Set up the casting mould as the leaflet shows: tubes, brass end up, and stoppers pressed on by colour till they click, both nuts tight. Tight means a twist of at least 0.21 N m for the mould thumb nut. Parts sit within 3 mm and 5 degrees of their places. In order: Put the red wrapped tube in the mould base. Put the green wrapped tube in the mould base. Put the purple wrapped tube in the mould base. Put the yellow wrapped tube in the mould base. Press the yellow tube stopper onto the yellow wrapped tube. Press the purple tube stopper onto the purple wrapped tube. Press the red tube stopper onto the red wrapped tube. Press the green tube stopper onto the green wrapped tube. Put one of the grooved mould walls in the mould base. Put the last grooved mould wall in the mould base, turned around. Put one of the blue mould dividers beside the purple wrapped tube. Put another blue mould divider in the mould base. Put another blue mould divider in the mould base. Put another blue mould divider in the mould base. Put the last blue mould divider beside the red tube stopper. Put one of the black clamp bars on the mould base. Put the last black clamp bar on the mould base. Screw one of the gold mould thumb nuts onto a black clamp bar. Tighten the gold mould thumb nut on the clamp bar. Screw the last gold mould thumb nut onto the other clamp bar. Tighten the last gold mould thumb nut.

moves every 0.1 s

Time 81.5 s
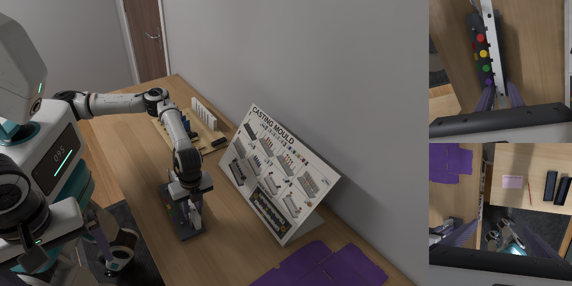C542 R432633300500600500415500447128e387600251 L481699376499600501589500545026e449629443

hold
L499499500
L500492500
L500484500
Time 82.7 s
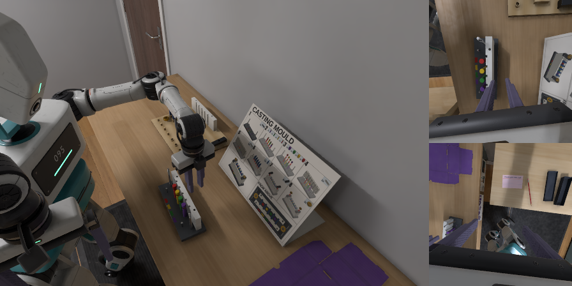C542 R432633300500600500415500447128e387600251 L483682396500600501576500565029e447621457

L506500559501458500500e485497545
L506500559501451500503e482497543
L506500559501449500500e481499539
L506500559501449500500e480501536
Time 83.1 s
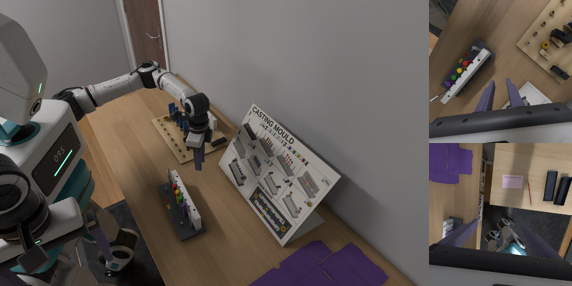C542 R432633300500600500415500447128e387600251 L486682422499600501512499599032e439621477

L506500559501448500500e479500533
L506500559501448500504
L506500559501448500500
L506500559501448500500
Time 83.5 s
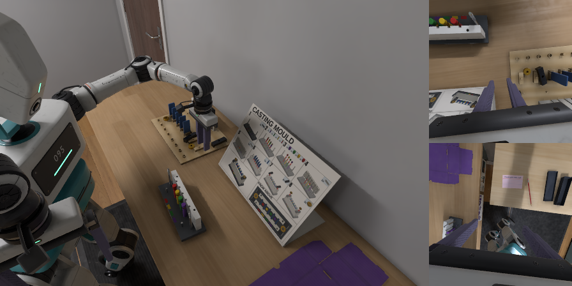C542 R432633300500600500415500447128e387600251 L488682448499600500436499577036e429621490

L506500559501448500500
L506500559501448500500
L507500558501448499500
L507500558501449499500
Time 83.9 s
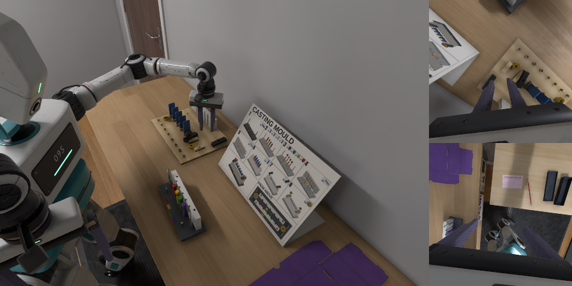C542 R432633300500600500415500447128e387600251 L491682474499600500400499508036e421623498

L506500559501453500500e491499507
L506501559501459500500e494498504
L507501557501470499500e500499501
L506503552501481500500
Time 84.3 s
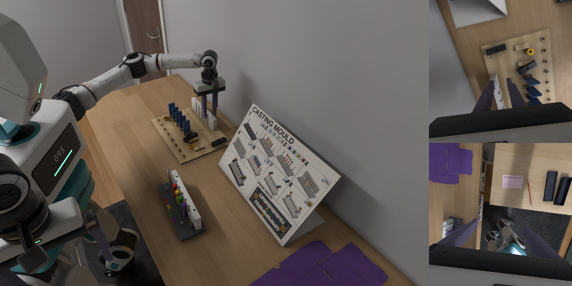C542 R432633300500600500415500447128e387600251 L493683500499600500411499454036e419623500

L504506536501490500500
L502509520
L502506508
L501502502
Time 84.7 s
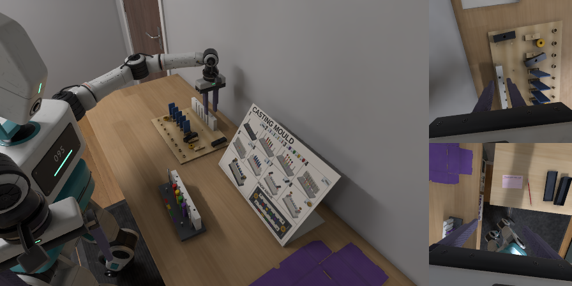C542 R432633300500600500415500447128e387600251 L494685508499600500414499449036e420624499

hold
hold
L500507499500500499500
L500516498
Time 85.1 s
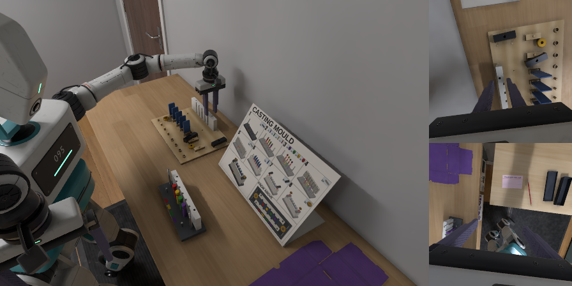C542 R432633300500600500415500447128e387600251 L494688508500600500414500449036e420624500

L500524499
L500527500
L500524500
L500518500499500499464
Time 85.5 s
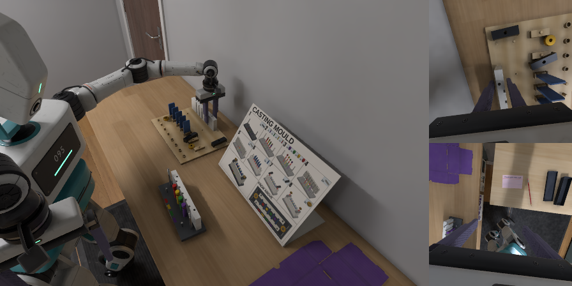C542 R432633300500600500415500447128e387600251 L494698508500600500414500449036e419628500

L500510500
L500503500500500500500
hold
hold
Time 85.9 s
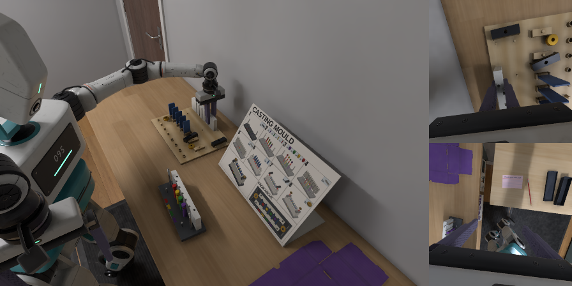C542 R432633300500600500415500447128e387600251 L494700508500600500414500449019e419629500

hold
L500499500
L500495500
L500489500
L499481500
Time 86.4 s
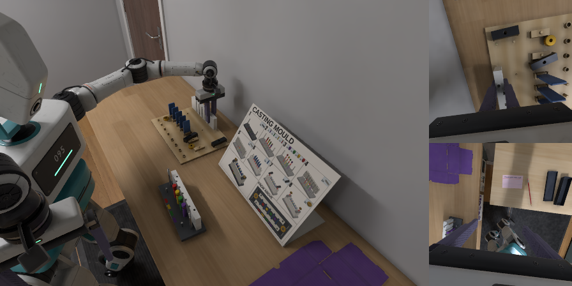C542 R432633300500600500415500447128e387600251 L494697508500600499414500449019e419629501

L497474499
L492465496
L485457492
L475457487
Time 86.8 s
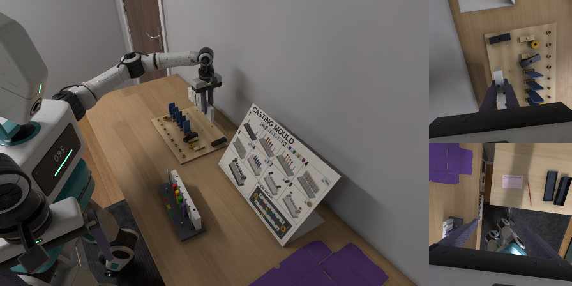C542 R432633300500600500415500447128e387600251 L489681505501600500414501449019e415624503

L467461482500501501500
L463466478500509501500
L461472474500518501500
L461478472500529501500
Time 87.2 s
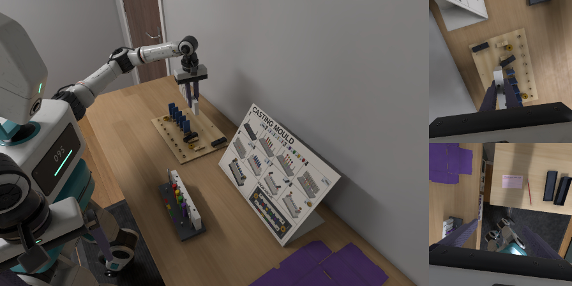C542 R432633300500600500415500447128e387600251 L473667495502600500406502466019e403622509

L463483471500538502500
L467487470500543502500e486498505
L471490470500545501500
L473492469500545501500
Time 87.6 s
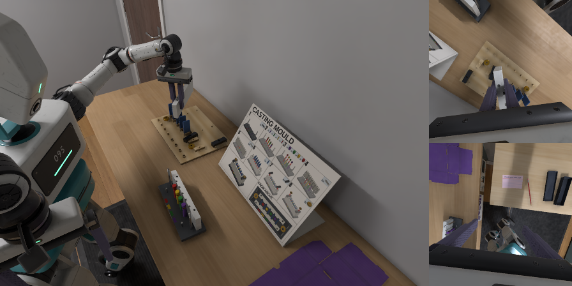C542 R432633300500600500415500447128e387600251 L459662482501600500405501530019e396622512

L475494467500545501500
L478495465500545501500
L480496463500545501500
L483496462500545501500
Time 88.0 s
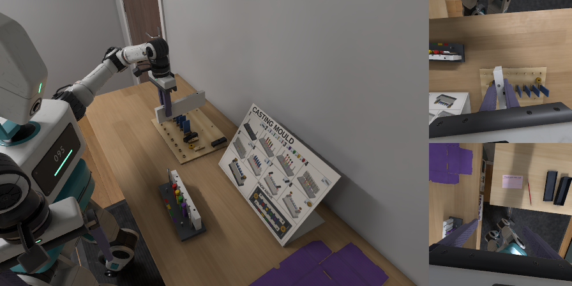C542 R432633300500600500415500447128e387600251 L450660466500600500446500584019e396622512

L485497461500545500500e512490494
L489497460500545500500
L492497459500544500500
L495499459500544500500
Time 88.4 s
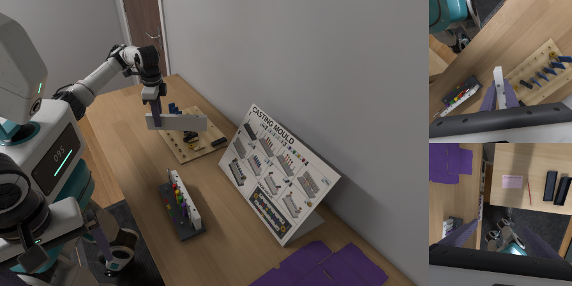C542 R432633300500600500415500447128e387600251 L445659449500600501513500599019e404618508

L497501459500544499500
L500502458499544499500e528491480
L503504458499543500500e529491477
L506508455499539500500e532493472
